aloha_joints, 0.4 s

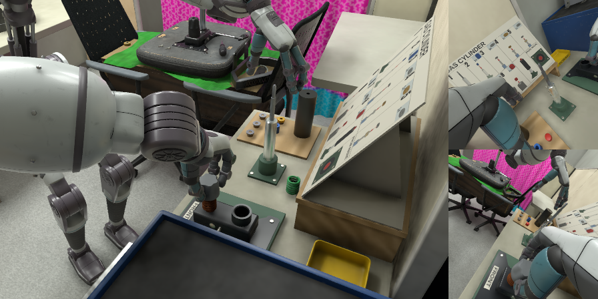R joints 119 34 -108 93 -57 48 121, 697 1 118, 0 1 -100, -19 98 1, 36, tips 22 30 153, 30 88 154, 6 86 153. L joints 46 59 -11 132 47 -88 40, 609 332 205, 0 0 -100, -100 0 0, 119, tips 21 13 152, 30 -130 154, 6 -130 154. Torso joints 426. Base. Camera 1087 -371 637, -53 58 -62, 74 67 -1
[0.804, 1.023, -0.195, 2.295, 0.816, -1.539, 0.697, 1.00, 0.021, 0.013, 0.152, 0.030, -0.130, 0.154, 0.006, -0.130, 0.154, 2.083, 0.595, -1.889, 1.625, -0.996, 0.833, 2.108, 0.30, 0.022, 0.030, 0.153, 0.030, 0.088, 0.154, 0.006, 0.086, 0.153, 0.426, 0.000, 0.000, 0.000]

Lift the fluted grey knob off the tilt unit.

[0.801, 1.024, -0.194, 2.295, 0.816, -1.537, 0.697, 0.80, 0.022, -0.002, 0.153, 0.030, -0.114, 0.155, 0.006, -0.114, 0.154, 2.021, 0.481, -1.796, 1.436, -0.904, 1.230, 1.597, 0.18, 0.024, 0.060, 0.144, 0.029, 0.064, 0.148, 0.006, 0.077, 0.151, 0.426, 0.000, 0.000, 0.000]
